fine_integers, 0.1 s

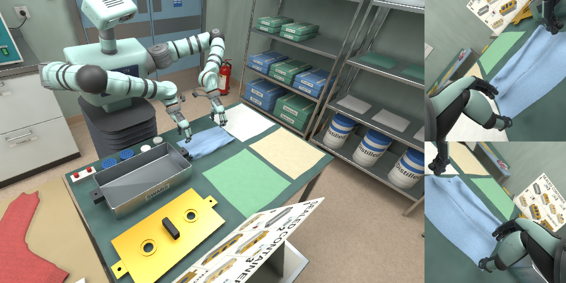R 484 109 886, 1 0 -100, 100 -1 1, 50, tips 12 8 105, 18 70 105, 3 70 105. L 486 301 887, 1 0 -100, -100 1 -1, 51, tips 13 -8 105, 18 -71 105, 3 -71 105. Base. Camera 1123 -320 1517, -56 52 -65, 64 76 6
48371,10872,88621,22232,22108,93,4977,1235,788,10475,1752,7028,10539,336,7022,10530,48599,30136,88685,-22044,22258,-124,5054,1282,-768,10474,1817,-7079,10536,325,-7086,10533,0,0,0

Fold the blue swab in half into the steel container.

48399,10870,88634,22229,22108,93,4978,1219,759,10451,1748,7049,10539,340,6991,10561,48649,30125,88705,-22042,22256,-186,5089,1296,-777,10443,1805,-7051,10528,333,-7053,10588,-6,7,1
